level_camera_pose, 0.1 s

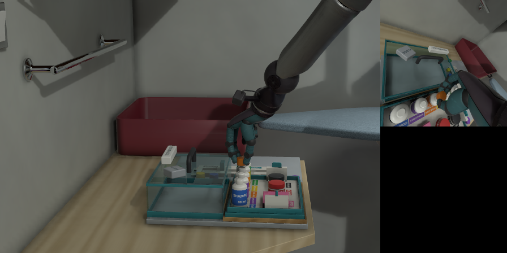R 115 418 1453, 0 100 0, -61 0 80, 15, tips 15 31 124, 24 61 126, 6 63 125, -10 42 56, -22 41 51. Base. Camera 541, 0 23 97, 100 2 0
R529604613500600500439500580015t500500500i500500500m500500500r500500500l500500500 B500500500

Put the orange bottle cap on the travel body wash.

R529605613500600500439500579001t502517494i498492498m501493497l501499501
